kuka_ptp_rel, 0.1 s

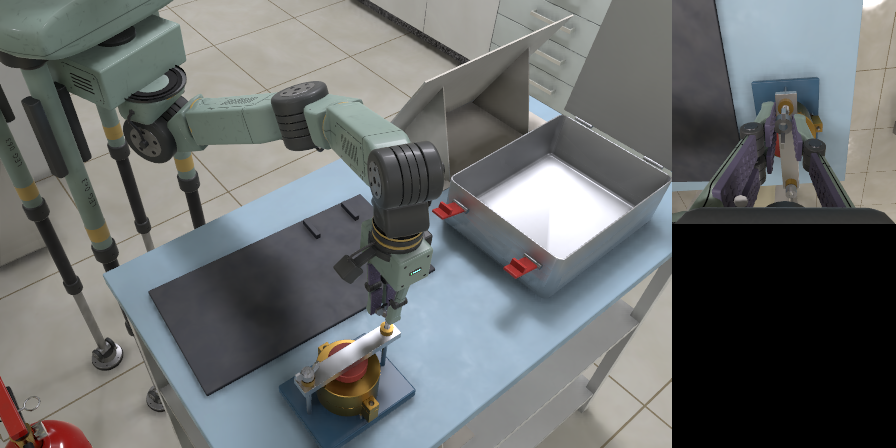R joints -10 112 79 48 80 113 74, 825 -172 172, -1 0 -100, 90 -44 -1, 15. Torso joints 573. Base. Camera 1025 -643 862, -36 59 -72, 85 53 1

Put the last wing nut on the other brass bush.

PTP_REL {A1 0.09, A2 -0.09, A3 0.08, A4 -0.11, A5 0.07, A6 -0.08, A7 0.07}
GRIP(0.0)
